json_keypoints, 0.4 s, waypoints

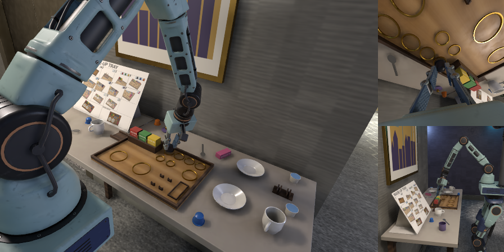R 523 67 56, 22 36 -91, -86 51 0, 26. Base. Camera -70 -339 521, 77 43 -46, 53 -84 10
{"arm": {"points": [496.8, 23.8, 164.8, 542.5, 55.7, 56.1, 503.2, 79.1, 56.1]}, "base": [0.0, 0.0, 0.000]}

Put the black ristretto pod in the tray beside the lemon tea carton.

{"arm": {"points": [492.9, 29.7, 153.8, 540.5, 57.1, 45.0, 507.1, 82.7, 45.0]}, "base": [0.1, 0.0, 0.000]}
